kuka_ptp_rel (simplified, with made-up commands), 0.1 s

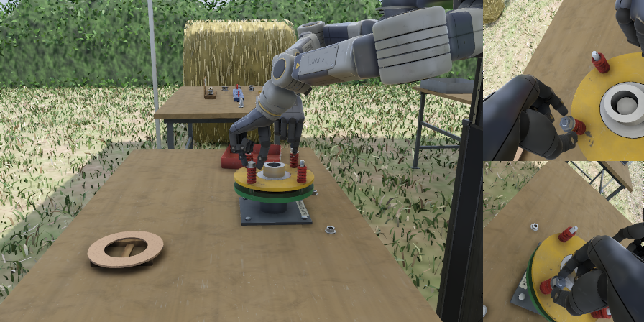R joints 47 87 -106 108 101 -43 -34, 386 -59 152, 1 -1 -100, 7 100 -1, 5, tips 15 33 124, 15 62 125, 7 44 69, -10 41 61, -22 40 56. L joints 39 84 -102 99 63 -46 33, 502 61 150, -1 0 -100, -78 63 1, 14, tips 15 -26 124, 15 -67 125, 6 -43 73, -10 -40 66, -22 -39 59. Torso joints 642. Base. Camera 551 992 424, -2 -96 -28, -100 3 -1

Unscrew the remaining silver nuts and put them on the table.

R: PTP_REL {A1 -1.69, A2 -0.71, A3 1.43, A4 -3.01, A5 3.79, A6 -4.85, A7 -8.63}
R: GRIP(0.0)
L: PTP_REL {A1 0.28, A2 -0.19, A3 0.67, A4 -2.39, A5 9.02, A6 0.74, A7 -14.43}
SET_torso({t1 -1.3})
